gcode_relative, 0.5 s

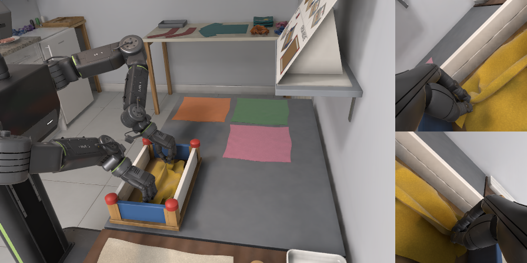R 513 -84 54, 7 0 -100, 100 -3 7, 0, tips 13 33 105, 18 44 106, 4 42 105, -11 38 102, -23 40 92. L 521 99 53, 8 -1 -100, -100 3 -8, 0, tips 14 -31 104, 19 -42 106, 2 -37 105, -11 -38 103, -24 -40 92. Base. Camera 859 -742 713, -22 83 -52, 97 21 -7

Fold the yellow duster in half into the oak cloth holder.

T1 G91 G1 X-6.9 Y0.1 Z-6.3 A-0.1 B-0.2 C-0.2 S0.0
T2 G91 G1 X-6.3 Y-0.3 Z-4.8 A0.0 B0.0 C-0.5 S0.0
